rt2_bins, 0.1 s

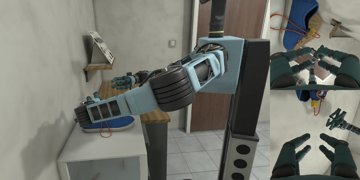R 550 85 229, 39 92 4, -92 39 1, 23, tips 19 -19 131, 19 20 131, -19 19 131, -19 -19 131. L 530 284 186, 35 -89 -29, 52 -7 85, 15, tips 19 15 109, 19 -15 109, -19 -15 109, -19 16 109. Base. Camera 112 880 500, 36 -88 -33, -93 -36 -5

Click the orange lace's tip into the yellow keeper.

0 128 128 129 128 128 128 201 128 128 128 128 128 128 128 128 128 128 128 128 128 128 128 128 128 128 222 128 128 128 128 128 128 128 128 128 128 128 128 128 128 128
